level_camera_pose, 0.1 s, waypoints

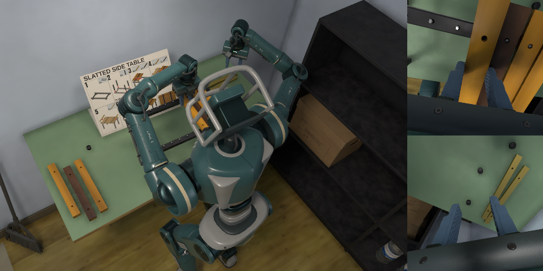R 216 1143 1225, 0 100 1, -97 0 26, 42. L 7 1168 1025, 0 100 0, 85 0 52, 31. Base. Camera 1416, 6 81 59, 100 -7 0
R554786556500600501403500526042 L502792506500600500585500552031 B500500500

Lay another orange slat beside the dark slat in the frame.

R554786556500600501404500527042 L502794506500600500586500552000
